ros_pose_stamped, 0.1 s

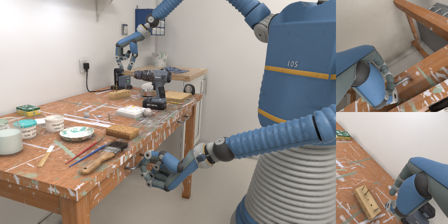R 693 -748 304, 5 -4 -100, 90 -43 6, 7, tips 26 51 198, 29 99 200, 10 70 120, -18 65 106. L 843 -3 27, 69 -71 14, -10 10 99, 0, tips 29 -64 174, 34 -86 178, 11 -71 104, -19 -68 93. Camera 1142 853 480, -41 -87 -27, -91 41 3
right_pose: {position: {x: 0.6930, y: -0.7478, z: 0.3039}, orientation: {x: 0.847, y: 0.531, z: 0.010, w: 0.029}}
right_gripper: {position: 0.0073}
right_thumb: {thumb_x: 0.0263, thumb_y: 0.0511, thumb_z: 0.1981}
right_index: {index_x: 0.0291, index_y: 0.0987, index_z: 0.1997}
right_middle: {middle_x: 0.0103, middle_y: 0.0699, middle_z: 0.1195}
right_ring: {ring_x: -0.0183, ring_y: 0.0646, ring_z: 0.1062}
left_pose: {position: {x: 0.8434, y: -0.0028, z: 0.0269}, orientation: {x: 0.608, y: 0.244, z: 0.284, w: 0.700}}
left_gripper: {position: 0.0000}
left_thumb: {thumb_x: 0.0294, thumb_y: -0.0639, thumb_z: 0.1745}
left_index: {index_x: 0.0340, index_y: -0.0859, index_z: 0.1781}
left_middle: {middle_x: 0.0109, middle_y: -0.0715, middle_z: 0.1039}
left_ring: {ring_x: -0.0185, ring_y: -0.0681, ring_z: 0.0929}

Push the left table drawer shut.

right_pose: {position: {x: 0.6930, y: -0.7480, z: 0.3038}, orientation: {x: 0.847, y: 0.531, z: 0.011, w: 0.029}}
right_gripper: {position: 0.0076}
right_thumb: {thumb_x: 0.0261, thumb_y: 0.0511, thumb_z: 0.1981}
right_index: {index_x: 0.0290, index_y: 0.0987, index_z: 0.1997}
right_middle: {middle_x: 0.0102, middle_y: 0.0699, middle_z: 0.1197}
right_ring: {ring_x: -0.0184, ring_y: 0.0647, ring_z: 0.1058}
left_pose: {position: {x: 0.8449, y: -0.0057, z: 0.0272}, orientation: {x: 0.608, y: 0.243, z: 0.283, w: 0.700}}
left_thumb: {thumb_x: 0.0289, thumb_y: -0.0643, thumb_z: 0.1750}
left_index: {index_x: 0.0342, index_y: -0.0853, index_z: 0.1772}
left_middle: {middle_x: 0.0110, middle_y: -0.0715, middle_z: 0.1038}
left_ring: {ring_x: -0.0185, ring_y: -0.0681, ring_z: 0.0928}
